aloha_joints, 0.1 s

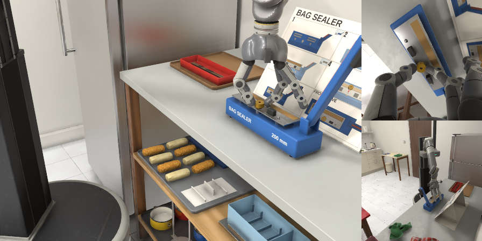R joints 18 75 8 56 -26 58 -29, 746 -176 96, 0 0 -100, 100 8 0, 20, tips 0 -24 176, 30 105 171, 0 20 178, -30 106 171. Torso joints 945. Base. Camera 667 -1195 547, -11 88 -46, 99 12 -1
[0.320, 1.300, 0.145, 0.983, -0.459, 1.015, -0.510, 0.13, 0.000, -0.024, 0.176, 0.030, 0.105, 0.171, 0.000, 0.020, 0.178, -0.030, 0.106, 0.171, 0.945, 0.000, 0.000, 0.000]

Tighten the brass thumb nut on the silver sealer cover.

[0.278, 1.295, 0.062, 0.983, -0.353, 1.012, -0.114, 0.04, 0.000, -0.014, 0.172, 0.030, 0.097, 0.175, 0.000, 0.006, 0.173, -0.030, 0.099, 0.175, 0.945, 0.000, 0.000, 0.000]
